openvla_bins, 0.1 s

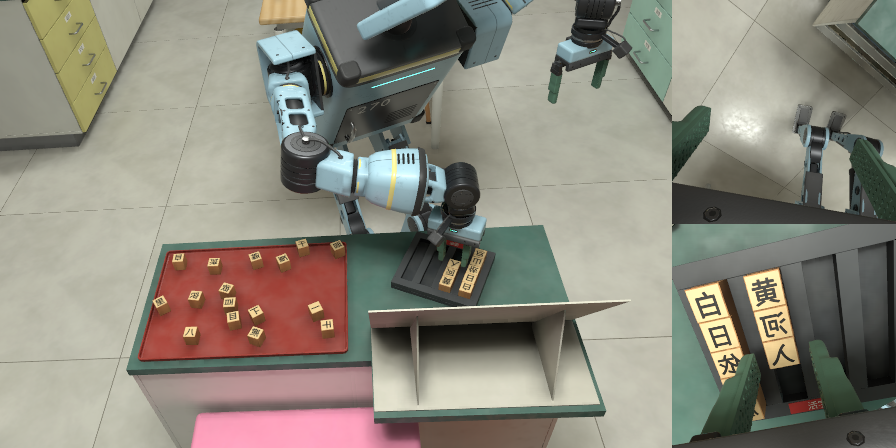R 257 73 1297, 7 71 71, -91 -25 34, 40. L 541 -304 1339, 8 70 71, -91 33 -23, 110. Base. Camera 1056, -8 -70 -71

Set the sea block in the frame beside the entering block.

115 131 124 127 119 119 93 128 128 128 128 128 128 255 128 128 128
